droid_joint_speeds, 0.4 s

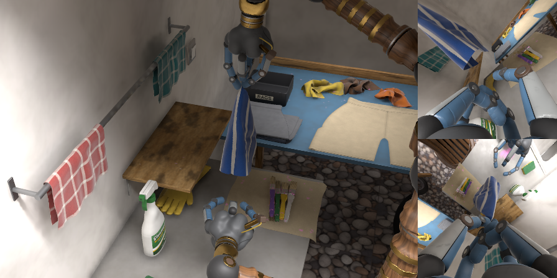R joints 30 108 -70 103 108 -103 79, 601 -29 1471, 8 1 -100, 100 0 8, 0, tips 0 -3 174, -25 0 111, 8 13 180, 18 0 144. L joints 70 9 -55 111 92 -93 17, 583 126 1150, 20 -97 -12, -97 -18 -14, 45, tips 0 30 175, -27 0 110, 0 -35 179, 12 0 139. Torso joints 505. Base. Camera 279 1205 2206, 27 -76 -59, -95 -32 -1

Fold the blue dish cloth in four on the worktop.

[0.00, 0.00, 0.00, 0.00, 0.00, 0.00, 0.00, 1.00, 0.000, 0.000, 0.000, 0.000, 0.000, 0.000, 0.000, 0.000, 0.000, 0.000, 0.000, 0.000, 0.15, -0.50, 0.13, 0.17, -0.21, 0.03, -0.33, 0.77, 0.000, 0.000, 0.000, 0.000, 0.000, 0.000, 0.000, 0.000, 0.000, 0.000, 0.000, 0.000, 0.000, 0.000, 0.000, 0.000]
